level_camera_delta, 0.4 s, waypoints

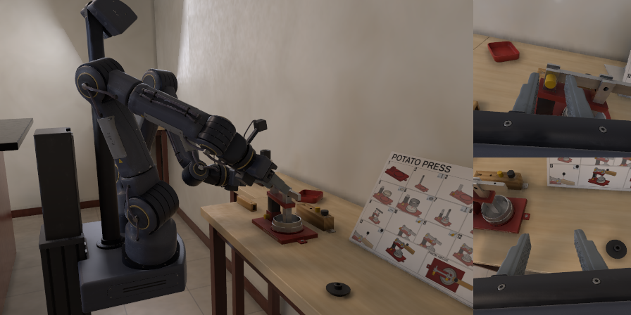R 93 270 983, 62 64 44, 58 1 -82, 54. L 66 334 1308, 88 20 42, 44 -8 -89, 31. Base. Camera 500, 0 20 98, 100 2 0

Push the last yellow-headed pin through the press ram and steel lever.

R500500500 L528467507459471506500 B500500500
